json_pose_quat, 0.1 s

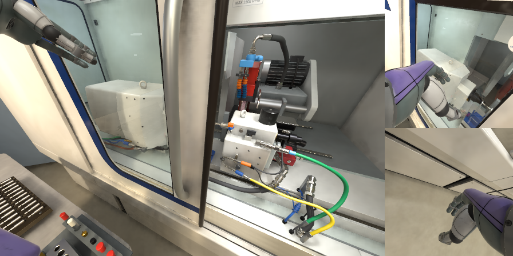R 58 -372 639, -48 4 -88, 67 -62 -39, 52, tips 15 13 125, 21 80 125, 4 80 125, -12 81 122. L 344 322 1446, 58 -47 -66, -66 -75 -5, 73, tips 15 -4 124, 21 -91 126, 4 -94 125, -12 -91 122. Base. Head 15 31. Camera 94 23 1456, 83 22 -52, 25 -97 0
{"right": {"position": [0.058, -0.372, 0.639], "rotation": [0.123, -0.875, -0.415, 0.215], "gripper": 0.052, "thumb": [0.015, 0.013, 0.125], "index": [0.021, 0.080, 0.125], "middle": [0.004, 0.080, 0.125], "ring": [-0.012, 0.081, 0.122]}, "left": {"position": [0.344, 0.322, 1.446], "rotation": [0.125, 0.848, -0.333, 0.392], "gripper": 0.073, "thumb": [0.015, -0.004, 0.124], "index": [0.021, -0.091, 0.126], "middle": [0.004, -0.094, 0.125], "ring": [-0.012, -0.091, 0.122]}, "base": [0.000, 0.000, 0.000], "head": [0.257, 0.541]}

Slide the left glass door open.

{"right": {"position": [0.058, -0.372, 0.638], "index": [0.021, 0.081, 0.125]}, "left": {"position": [0.338, 0.266, 1.467], "rotation": [0.144, 0.839, -0.329, 0.409], "gripper": 0.067, "thumb": [0.015, -0.006, 0.124], "index": [0.021, -0.087, 0.126], "middle": [0.004, -0.089, 0.125], "ring": [-0.012, -0.087, 0.122]}}
